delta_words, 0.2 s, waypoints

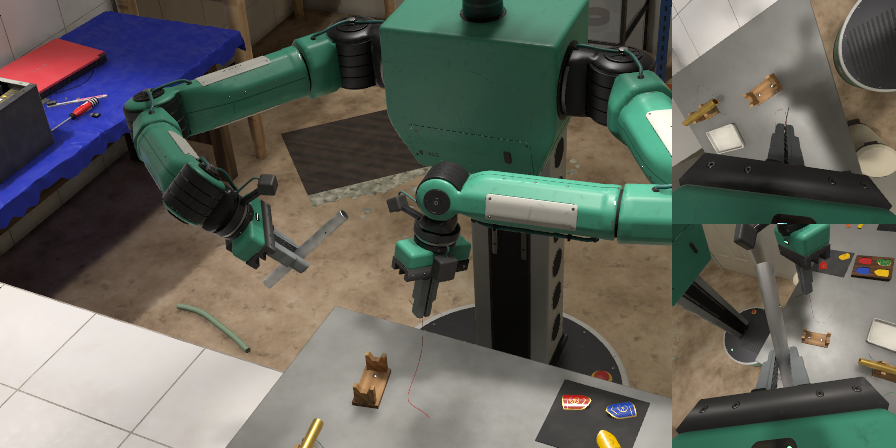R -168 983 1269, 64 76 12, 11 7 -99, 17. L 17 1064 1222, -22 97 -12, 85 25 46, 2. Camera 1210, -7 59 81, 99 11 0

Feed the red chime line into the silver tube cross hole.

R right 0 close 17 L left 20 up 41 near 7 tipnear 4 cw 9 tipleft 8 open 3
